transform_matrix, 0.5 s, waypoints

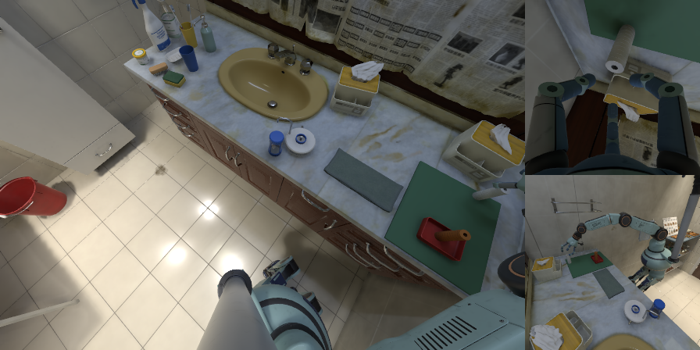R 819 22 138, 61 2 -79, -2 100 1, 56, tips 0 -36 146, 31 18 147, -31 18 146. Camera 2 260 671, 19 34 -92, 87 -49 0
matrix: -0.792 -0.022 0.610 0.819 -0.014 1.000 0.018 0.022 -0.610 0.005 -0.792 0.138; gripper: 0.056; thumb: 0.000 -0.036 0.146; index: 0.031 0.018 0.147; middle: -0.031 0.018 0.146

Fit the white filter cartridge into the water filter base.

matrix: -0.791 -0.022 0.611 0.820 -0.014 1.000 0.018 0.015 -0.612 0.006 -0.791 0.089; gripper: 0.054; thumb: 0.000 -0.035 0.146; index: 0.030 0.017 0.147; middle: -0.030 0.017 0.146
